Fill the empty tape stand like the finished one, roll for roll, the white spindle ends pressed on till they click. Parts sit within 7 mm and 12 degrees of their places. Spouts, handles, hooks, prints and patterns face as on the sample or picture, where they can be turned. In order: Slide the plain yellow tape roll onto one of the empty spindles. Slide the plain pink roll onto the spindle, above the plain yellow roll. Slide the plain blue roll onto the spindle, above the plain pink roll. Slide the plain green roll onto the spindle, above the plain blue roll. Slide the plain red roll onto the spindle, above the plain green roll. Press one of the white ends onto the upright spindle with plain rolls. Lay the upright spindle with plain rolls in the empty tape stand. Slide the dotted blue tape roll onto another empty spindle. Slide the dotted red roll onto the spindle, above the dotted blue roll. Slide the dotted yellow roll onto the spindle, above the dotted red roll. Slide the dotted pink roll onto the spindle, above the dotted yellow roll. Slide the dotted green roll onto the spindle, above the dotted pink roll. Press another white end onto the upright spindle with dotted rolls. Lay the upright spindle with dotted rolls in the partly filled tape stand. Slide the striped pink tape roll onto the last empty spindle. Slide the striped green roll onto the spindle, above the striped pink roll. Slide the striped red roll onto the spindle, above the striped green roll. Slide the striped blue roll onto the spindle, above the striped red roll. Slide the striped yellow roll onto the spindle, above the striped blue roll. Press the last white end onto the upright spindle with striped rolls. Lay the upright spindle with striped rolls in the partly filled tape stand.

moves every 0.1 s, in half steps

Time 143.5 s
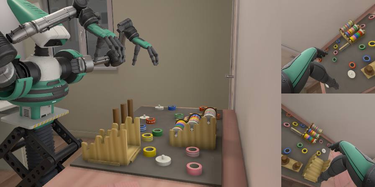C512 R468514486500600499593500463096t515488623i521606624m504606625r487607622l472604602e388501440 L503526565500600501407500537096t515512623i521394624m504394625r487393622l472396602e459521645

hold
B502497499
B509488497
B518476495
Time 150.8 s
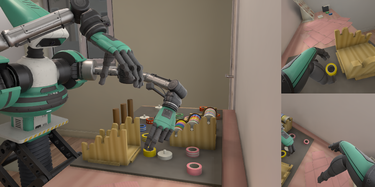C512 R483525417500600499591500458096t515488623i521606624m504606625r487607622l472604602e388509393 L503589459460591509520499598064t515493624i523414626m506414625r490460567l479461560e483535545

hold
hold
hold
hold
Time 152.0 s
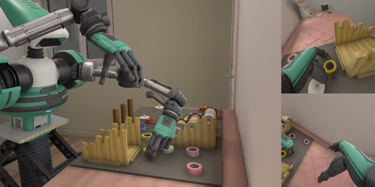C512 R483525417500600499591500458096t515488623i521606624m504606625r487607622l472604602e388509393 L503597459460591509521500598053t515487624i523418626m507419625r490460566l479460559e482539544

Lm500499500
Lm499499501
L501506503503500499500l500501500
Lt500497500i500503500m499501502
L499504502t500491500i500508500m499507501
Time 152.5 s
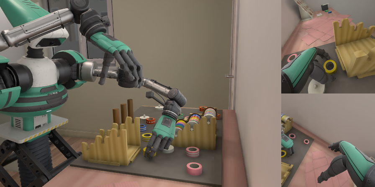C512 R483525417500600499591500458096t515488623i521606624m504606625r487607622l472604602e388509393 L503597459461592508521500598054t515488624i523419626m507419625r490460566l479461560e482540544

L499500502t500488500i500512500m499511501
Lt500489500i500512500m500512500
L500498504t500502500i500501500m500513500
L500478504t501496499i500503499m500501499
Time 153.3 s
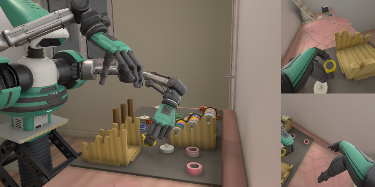C512 R484525417500600499591500458096t515488623i521606624m504606625r487607622l472604602e388509393 L503586459461592509521499598039t515479624i524426626m506426625r490460563l479461557e483533546

L499408502i499511498m500506499r500500497e501458503
L498410504r500500497l500500498e500460504
L496410509i499510498r500500497l500500498e499462511
L494414526e502464528
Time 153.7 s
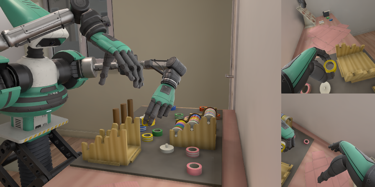C512 R483526417500600499591500458096t515488623i521606624m504606625r487607622l472604602e388509393 L503565460461592509520499598038t515480624i524426626m506427625r491460559l479460554e483524548

L489420546i499509498m500504499r500499498l500499498e503464550
L483438567t501486497i499510498m500505499l500499498e502472574
L481452582499500502500t501484497r499499498e500482589
L479474594t502482496i499511498m500507498r499499499l500499499e495492598
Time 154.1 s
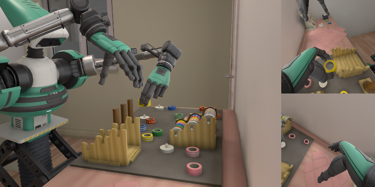C512 R483525417500600499591500458096t515488623i521606624m504606625r487607622l472604602e388509393 L500552472461592509520499598038t514480624i524427626m506427625r490459557l479459552e484518562

L477486598t502481496i498512498l500499499
L476496601r500498499
L475504603
L476512606
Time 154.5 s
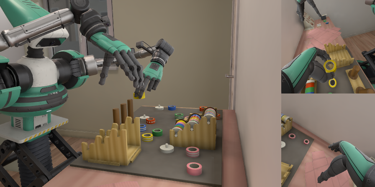C512 R483525417500600499591500458096t515488623i521606624m504606625r487607622l472604602e388509393 L495550493461592509520499598038t514480624i524427626m506427625r490457556l478458551e480519583

L476516606e462514593
L476518606e455510589
L476518606
L476518606502500501500
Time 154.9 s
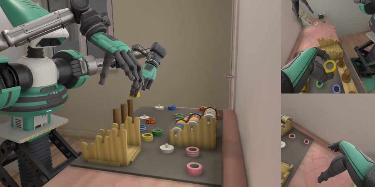C512 R484525417500600499591500458096t515488623i521606624m504606625r487607622l472604602e388509393 L490553512461592509520499598038t514480624i524427626m506427625r490457556l478458551e471522602

L476518606
L477518604
L479518599
L485524573
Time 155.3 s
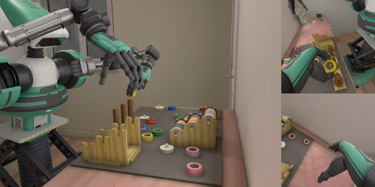C512 R483525417500600499591500458096t515488623i521606624m504606625r487607622l472604602e388509393 L485557533461591509520499598038t514480624i524427626m506427625r490457556l478458551e458526617

L491528542
L496520518t503484497i499510498m500505499
Lt503487497i499509498m500504499
hold
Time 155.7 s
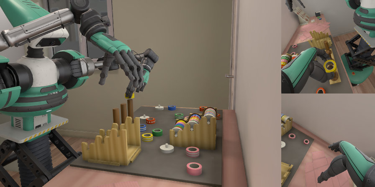C512 R484525417500600499591500458096t515488623i521606624m504606625r487607622l472604602e388509393 L484561541460591509520499598038t515480624i524427626m506427625r490457556l478458551e454527620

L500500500
L500502500t501490498i499507498m500503499
L501512498t500496500i500502500m500501500
L502522496t500501500i500499500m500499500
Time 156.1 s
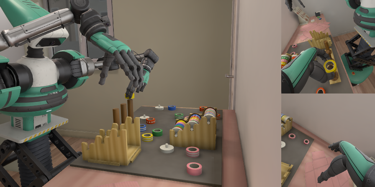C512 R483525417500600499591500458096t515488623i521606624m504606625r487607622l472604602e388509393 L484562541460591509520499598039t515481624i524426626m506427625r490457556l478458551e454528620

L501538498
L500552500
L500570500
L500582500
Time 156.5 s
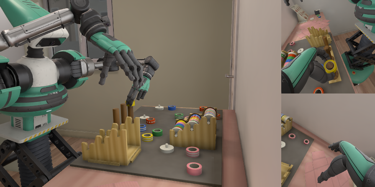C512 R483525417500600499591500458096t515488623i521606624m504606625r487607622l472604602e388509393 L484572541460591509520499598042t515482624i524425626m506426625r490457556l478458551e454529620

L500586500t500498500
L500578500
L500558500
L500538500i500501500
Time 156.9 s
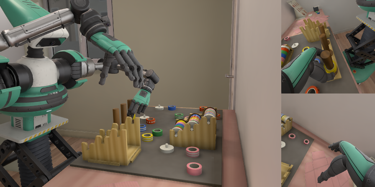C512 R484525417500600499591500458096t515488623i521606624m504606625r487607622l472604602e388509393 L484587541460591510520499598042t515482624i524425626m506426625r490457556l478458551e455531619

L500518500t500498500
L500506500i500502500
Lt500497500
hold
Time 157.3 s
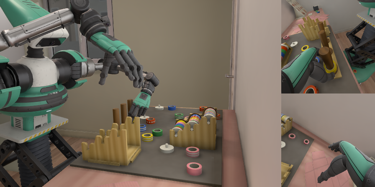C512 R483525417500600499591500458096t515488623i521606624m504606625r487607622l472604602e388509393 L484591541460591509520499598042t515482625i524425626m506426625r490457556l478458551e455532619

Lt501501500i499498500m500497500
Lt501508500i499491500m500490500r500502503l500502503
L500496500t500513500i499486500m500488500r500503504l500501503
L500492500t500510500i500490500m500492500r500502506l501502506
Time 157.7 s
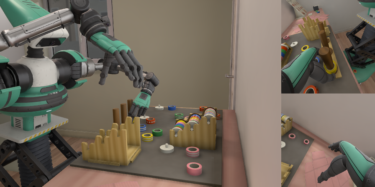C512 R483525417500600499591500458096t515488623i521606624m504606625r487607622l472604602e388509393 L484590541460591509520499598057t516488625i523417626m506417625r490459559l478459553e455532619

L501486498500498500500t499505500i501497500l500501504
L512472493500494500500l500500503
L527458480501486498500r500500502l500500502
L544450455501476498500t500499500r500500502e524486483
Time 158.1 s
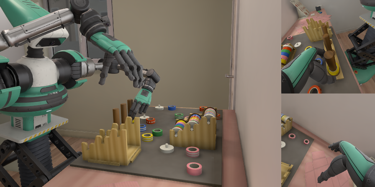C512 R483525417500600499591500458096t515488623i521606624m504606625r487607622l472604602e388509393 L487585539460591508515499599065t515494625i524413626m506414625r490460563l478460557e456531618

L553452432500468500500r500500502
L555458413500464500500r500500502l501500501
L550470404501462498500
L548478401499462497500
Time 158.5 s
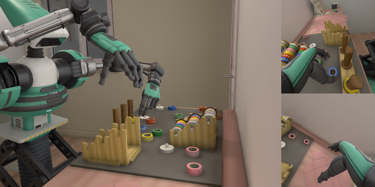C512 R484525417500600499591500458096t515488623i521606624m504606625r487607622l472604602e388509393 L497577522460592499491498600064t515493625i524413626m506414625r490460565l479460559e464528611

L545484397499462497500l500501501
L543490396501462498500e541482447
L542492394501462498500
L542494394500462496500
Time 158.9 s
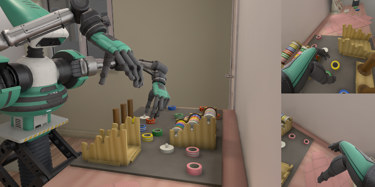C512 R483525417500600499591500458096t515488623i521606624m504606625r487607622l472604602e388509393 L506574503462592490468497595064t515493625i524413626m506414625r490460566l479461560e473525600

L540496395499462497500
L540496395499462497500
L540494393499462497500e531474417
L540494393500462496500e527466407
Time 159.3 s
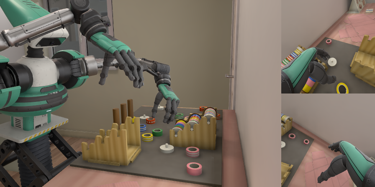C512 R484525417500600499591500458096t515488623i521606624m504606625r487607622l472604602e388509393 L515573478468592480442497581064t515493625i524413626m506414625r490460566l479461560e480522584

L540494393502462496500
L540496395501462498500
L540496395499462497500
L540496393500462496500
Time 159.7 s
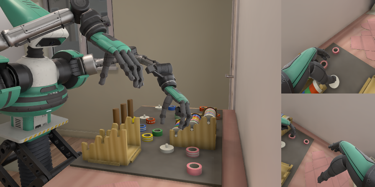C512 R483525417500600499591500458096t515488623i521606624m504606625r487607622l472604602e388509393 L524572456475593473423498563064t515493625i524413626m506414625r490460566l479461560e483517563

L540496393500462496500
L539508397501460498500e478500370
L536524402501460498500
L528554418502462496500
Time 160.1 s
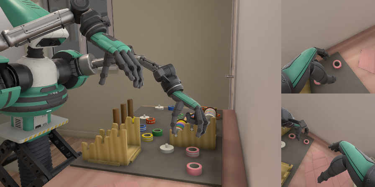C512 R483525417500600499591500458096t515488623i521606624m504606625r487607622l472604602e388509393 L533573435484593468409498540064t515493625i524413626m506414625r490460566l479461560e479517537

L521578439500464496500
L512580466499472497500
L505564485499482497500
L502538496
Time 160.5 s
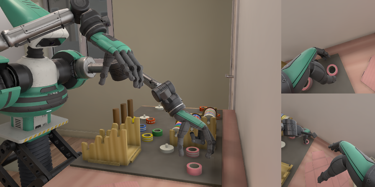C512 R484525417500600499591500458096t515488623i521606624m504606625r487607622l472604602e388509393 L536587426492594466402500522064t515493625i524413626m506414625r490460566l479461560e473527522

hold
L501502503
hold
L499504502t500498500m500503500
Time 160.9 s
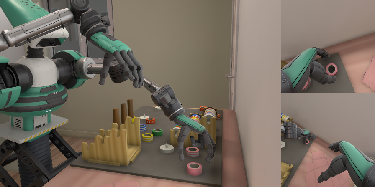C512 R483525417500600499591500458096t515488623i521606624m504606625r487607622l472604602e388509393 L536589426493594465402500521064t515493625i524413626m506414625r490460566l479461560e473528521

L497522501502500501500t500496500i500502500m500505500e499522497
L497540501m500505500e497536496
L497542501t500496500m500505500e497536496
L500528500500498500500t500497500i500503500m500505500e497524496
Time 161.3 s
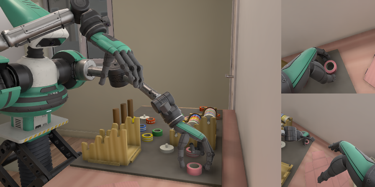C512 R483525417500600499591500458096t515488623i521606624m504606625r487607622l472604602e388509393 L535595426492594466402500521057t515489625i524415626m506419625r490460566l479461560e473533521

Lt500496500m500505500e497512496
L497504501t500496500m500505500
L497502501t500496500i500503500m500505500
L499498502t500496500i500504500m500505500
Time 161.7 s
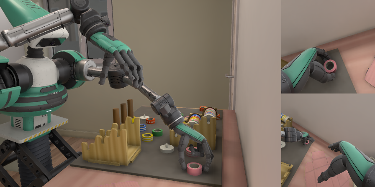C512 R483525417500600499591500458096t515488623i521606624m504606625r487607622l472604602e388509393 L535597426493594466402500520047t515484625i524419626m507424626r490460566l479461560e473535521

L499476502499504502500t500496500m500506500
L497450507500508500500t500496500i500506500m500506500
L490426526500514500500t500500499i500507499m500500499
L479422548500518500500i500507499
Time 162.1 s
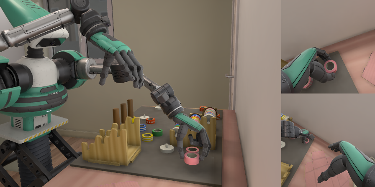C512 R483525417500600499591500458096t515488623i521606624m504606625r487607622l472604602e388509393 L534586429491594467404500527042t515484624i524426626m507427626r490460566l479461560e476529526

L472428568499522502500i500507499
L464442580501524503500t500495500i499502500m500503500
L459452589502526501500t501486499i499503500m499506499r500500498l500499498
L458460593500526500500t502479497i499506499m499509498r500500497l501500497
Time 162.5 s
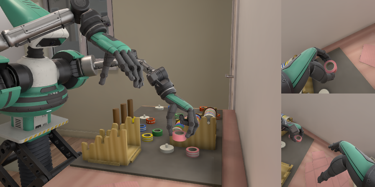C512 R484525417500600499591500458096t515488623i521606624m504606625r487607622l472604602e388509393 L526575446486594469409500542040t515482624i524427626m506428625r490460565l478461559e483521549

L457468599499526502500i499509498m500509497l501499497e504484622
L455472603501526503500t501481496i499511498m500511497r500500497l501499497e494484615
L452478604501528503500r500500497
L452480604501528503500t501481496l500500498
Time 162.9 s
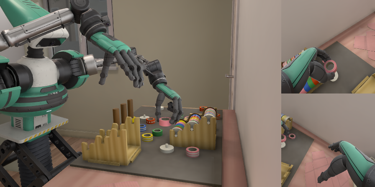C512 R483525417500600499591500458096t515488623i521606624m504606625r487607622l472604602e388509393 L517570467480594472419500558038t515481624i524428626m506429625r490460561l479460555e482518574

L453482606500526500500r500500497l500500498
L453482606500526500500
L452484605501526503500t501480496r500499497l500499498
L452484605501526503500
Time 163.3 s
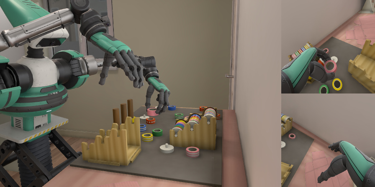C512 R483525417500600499591500458096t515488623i521606624m504606625r487607622l472604602e388509393 L507566489475594476430500572038t515481625i524428626m506429625r490459558l479459553e475521596

L452484605501526503500
L453484606502528501500r499499499l500499498
L453484606502528501500
L453484606501526503500
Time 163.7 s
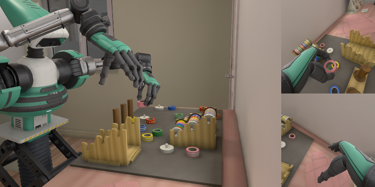C512 R483525417500600499591500458096t515488623i521606624m504606625r487607622l472604602e388509393 L498563510471594481444500583038t515481625i524428626m506429625r490458557l478458551e462525613

L452484605501526503500r500499499
L452482604501526503500
L452484604501528503500
L456486601501526503500
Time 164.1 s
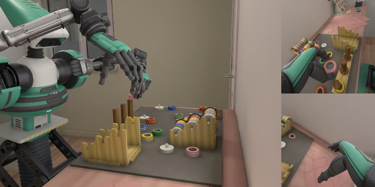C512 R483525417500600499591500458096t515488623i521606624m504606625r487607622l472604602e388509393 L488559532468594487460499592038t515481625i524428626m506429625r490458556l478458551e446529625

L465498578502522501500
L478512551502516501500e466516515
Re497494501 L489514523
Re497490501 Lt501483496i499508498m500509497r500499500e497508501
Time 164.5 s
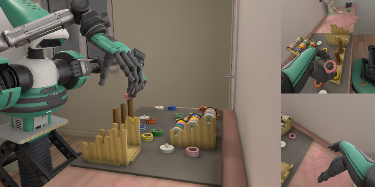C512 R483526417500600499591500458096t515488623i521606624m504606625r487607622l472604602e388510393 L484561541467594490469499595038t515481625i524428626m506429625r490458556l478458551e437531629

Lt501486497i499507498m500507498
hold
Li499507499
L502502501t501489498i499505499m500505498
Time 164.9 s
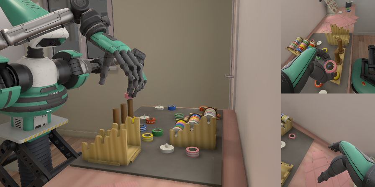C512 R483525417500600499591500458096t515488623i521606624m504606625r487607622l472604602e388508393 L484561541466594490469499595039t515482624i524428625m506429625r490457556l478458551e437532629

L503512499t500496500i500502500m500502500
L501526498t500501500i500499500m500499500
L501546498
L500564500
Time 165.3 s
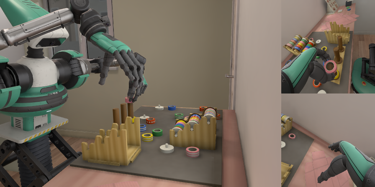C512 R483525417500600499591500458096t515488623i521606624m504606625r487607622l472604602e388508393 L484568541466594490469498595042t515484624i524427625m506427625r490457556l478458551e437532629

L500582500
L500586500i500501500m500501500
L500572500t500498500
L500548500
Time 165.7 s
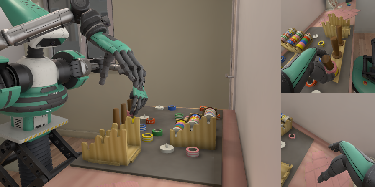C512 R484525417500600499591500458096t515488623i521606624m504606625r487607622l472604602e388508393 L484584541466593490469499595042t515484624i524427626m506427625r490457556l478458551e437532629

L500524500
Lt500497500
Li500502499m500502499
hold
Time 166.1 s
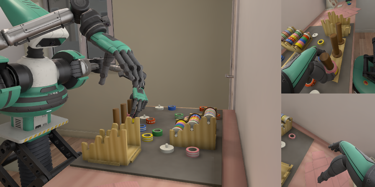C512 R483525417500600499591500458096t515488623i521606624m504606625r487607622l472604602e388508393 L484586541466594490469499595042t515484625i524427625m506428625r490457556l478458551e437532629

hold
Li499501500
Lt500503499i499493500m500493500r500501501l500501501
L500498500t500510499i499485500m500485500r500500503
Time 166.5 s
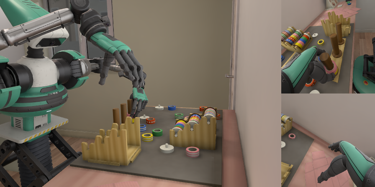C512 R483525417500600499591500458096t515488623i521606624m504606625r487607622l472604602e388508393 L484586541466594490469499595043t515484624i524426625m506426625r490457556l478458551e437532629

L500494500t500511500i499485500m500484500r500501504l501502505
L500490500t500506500i500493500m500492500r500503505l501501504
L507486508r500502506l501502504
L523480522501498498500t500499500m500501500l500501504
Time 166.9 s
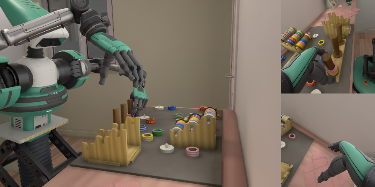C512 R483525417500600499591500458096t515488623i521606624m504606625r487607622l472604602e388508393 L485583542466594490469499595065t515493624i523413625m506413625r490460563l479461556e437532629

L544482543503496495500l500500504
L558492564503494493500i500501500r500500502
L567500577503494493500
L571504583504494491500e500504500
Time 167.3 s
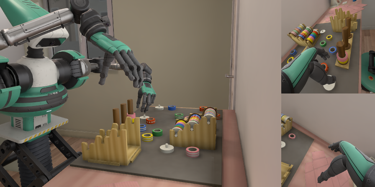C512 R483525417500600499591500458096t515488623i521606624m504606625r487607622l472604602e388508393 L498582555471595491465498594064t515493624i523414625m506413625r490460566l478461559e436532629

L573506584504496491500e505504498
L570506585504496491500e512502494
L571504583504494491500e517496493
L571506583504494491500e520496490
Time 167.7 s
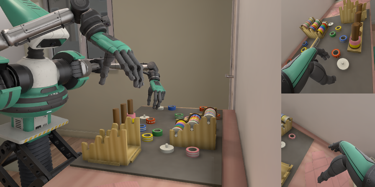C512 R484525417500600499591500458096t515488623i521606624m504606625r487607622l472604602e388509393 L513583573477597492461498592064t515493624i523414625m506413625r490460566l478461560e438532629

L569506582504494491500
L571508583504494491500
L571508583504494491500
L571506583504494491500
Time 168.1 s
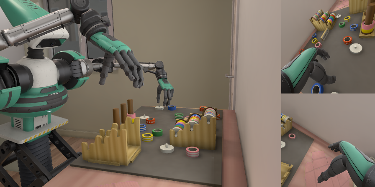C512 R483525417500600499591500458096t515488623i521606624m504606625r487607622l472604602e388509393 L528585590484598493457499590064t515493624i523414625m506413625r490460566l478461560e445531626

L569506582504494491500
L569506582505494489500e554490466
L557512570504494491500e550490466
L539520548505496494500
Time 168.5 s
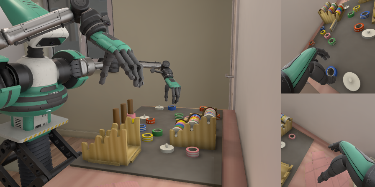C512 R484525417500600499591499458096t515488623i521606624m504606625r487607622l472604602e388508393 L540586604489599495454500589064t515493624i523414625m506413625r490460566l478461560e455529619

L521522526504498495500
L509512509
hold
L500500500
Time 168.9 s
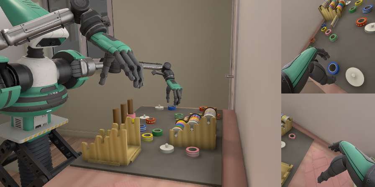C512 R484525417500600499591500458096t515488623i521606624m504606625r487607622l472604602e388508393 L543589607491600496453499588064t515493624i523414625m506413625r490460566l478461560e458530616

hold
hold
L500520500t500494500i500506500m500505500
L500538500499500502500
L497540501i500506500m500505500
